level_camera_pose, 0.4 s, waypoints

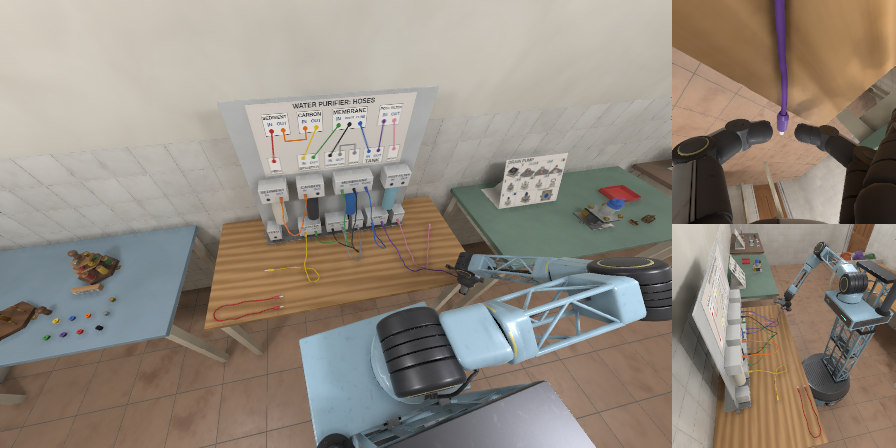R 686 1074 511, 48 87 12, 53 -40 75, 24, tips 0 -25 158, 30 125 157, 0 22 160, -30 125 157. Base. Head -16 50. Camera 1887, 0 77 64, 100 0 0
R672768378548587512553460575024t500500500i500500500m500500500r500500500 B500500500 E500500

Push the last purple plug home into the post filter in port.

R673773380550586511553460574024i500500499m500501500
